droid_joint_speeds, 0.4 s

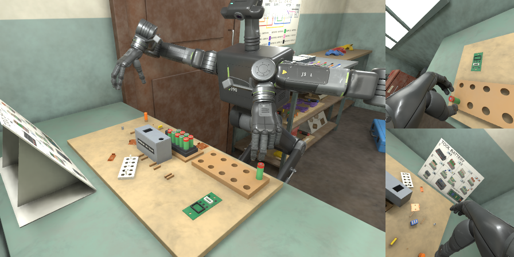R joints 122 64 -85 117 -99 86 -128, 488 -268 211, 0 0 -100, 100 0 0, 96, tips 15 -12 123, 21 106 124, 4 106 125, -13 107 122, -28 104 102. L joints 120 65 -99 133 67 -102 105, 429 298 114, 0 -1 -100, -75 -67 0, 30, tips 15 -24 125, 24 -69 125, 6 -69 125, -9 -41 66, -21 -39 60. Torso joints 176. Base. Camera 952 608 468, -61 -67 -43, -74 68 -1

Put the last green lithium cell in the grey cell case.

[0.00, 0.00, 0.00, 0.00, 0.00, 0.00, 0.00, 0.00, 0.000, 0.000, 0.000, 0.000, 0.000, 0.000, 0.000, 0.000, 0.000, 0.000, 0.000, 0.000, 0.000, 0.000, 0.000, -0.17, 0.11, -0.08, 0.02, -0.21, 0.07, 0.06, 0.69, 0.000, 0.000, 0.000, 0.000, 0.000, 0.000, 0.000, 0.000, 0.000, 0.000, 0.000, 0.000, 0.000, 0.000, 0.000, 0.000, 0.000, 0.000, 0.000]
